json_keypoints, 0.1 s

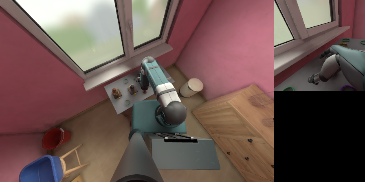R 560 190 56, 40 70 -59, 87 -50 0, 50, tips 15 3 125, 15 92 125, 6 44 74. Camera -4 174 1024, 36 0 -93, 1 -100 0
{"arm": {"points": [511.1, 106.5, 127.2, 529.2, 207.9, 56.4, 590.0, 172.7, 56.3], "thumb": [15.4, 2.6, 124.5], "index": [15.1, 91.6, 125.2], "middle": [6.1, 43.9, 74.4]}}

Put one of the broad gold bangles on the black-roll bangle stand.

{"arm": {"points": [515.6, 93.5, 127.1, 536.9, 194.2, 56.2, 596.3, 157.3, 56.2], "index": [14.8, 90.8, 125.0], "middle": [6.1, 44.0, 74.5]}}
